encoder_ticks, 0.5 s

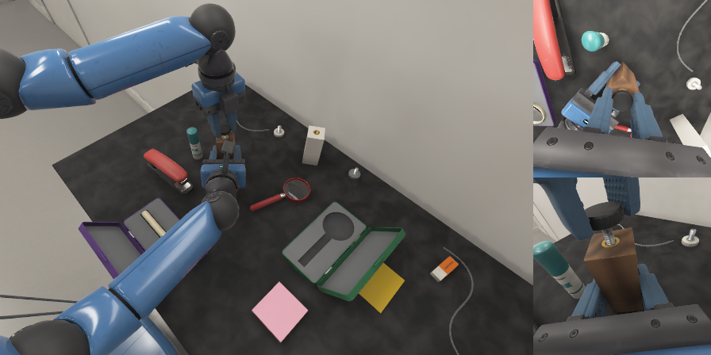R joints -5 12 70 67 -38 104, 654 -38 37, 70 63 -34, 67 -74 -1, 44. L joints -24 52 46 0 -98 -80, 651 -41 130, -1 0 -100, 97 -25 -1, 28. Torso joints 727. Base. Camera 333 -415 619, 46 35 -82, 64 -77 3
1990,2183,2849,2810,1617,3233,44,1773,2641,2567,2051,931,1136,28,727,0,0,2048

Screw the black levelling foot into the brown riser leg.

1991,2183,2849,2811,1617,3230,35,1772,2642,2558,2046,939,401,0,727,0,0,2048
